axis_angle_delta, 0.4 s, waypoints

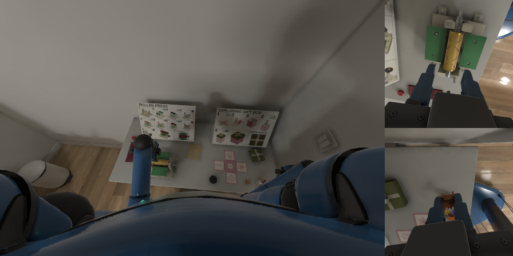R 214 -534 142, 0 0 -100, -100 -3 0, 20. L 377 194 204, 8 0 -100, -99 15 -8, 46. Base. Camera 99 -5 941, 53 -3 -85, -6 -100 0

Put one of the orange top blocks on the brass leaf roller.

right position: 0.0 0.0 0.0; gripper: 0.0
left position: 0.1 0.0 0.0
base: -0.3 4.5 -2.8
